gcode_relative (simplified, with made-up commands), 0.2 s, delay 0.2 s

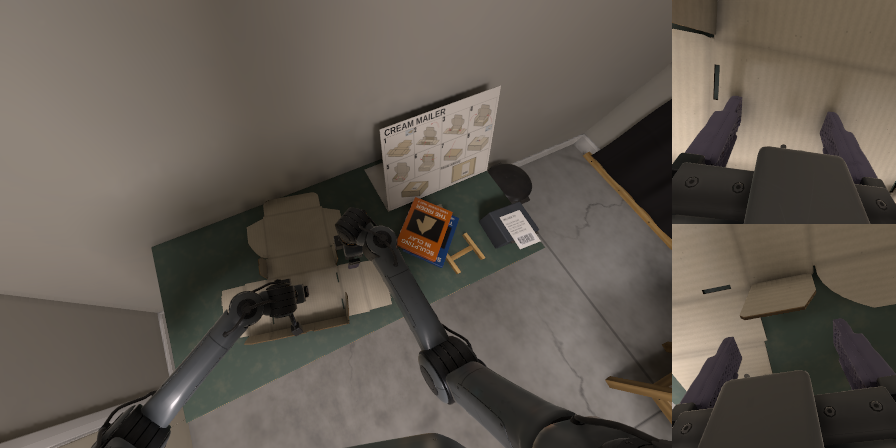R 454 -83 60, 0 0 -100, 100 6 0, 94. L 352 114 17, 21 1 -98, 6 -100 0, 80. Base. Head -8 68. Camera 217 -8 884, 37 -5 -93, -14 -99 0

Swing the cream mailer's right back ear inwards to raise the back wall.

T1 G91 G1 X-0.8 Y-0.4 Z-0.1
